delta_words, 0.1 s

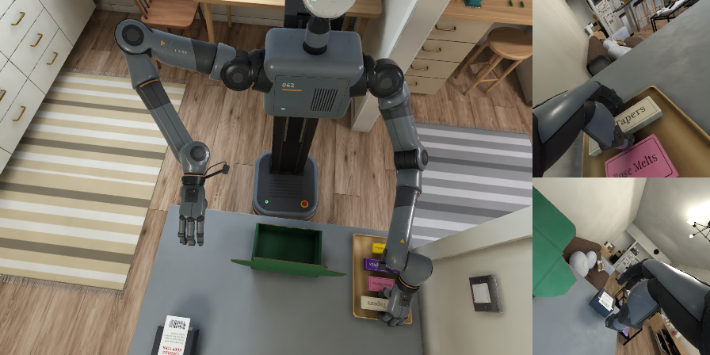R -187 804 192, -7 85 -52, 3 -52 -85, 65, tips 17 6 124, 27 87 125, 6 87 125, -16 88 121. L 410 1050 -8, -11 99 -5, 13 6 99, 48, tips 17 -14 124, 26 -79 125, 6 -79 124, -15 -79 121. Base. Camera 1073, 1 91 41, 100 -1 0

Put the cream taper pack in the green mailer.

R right 0 tipaway 0 open 1t500500500i500500500m500500500r500500500 L down 1 tipaway 0 close 10t500494500i500505500m500505500r500505500 B500500500
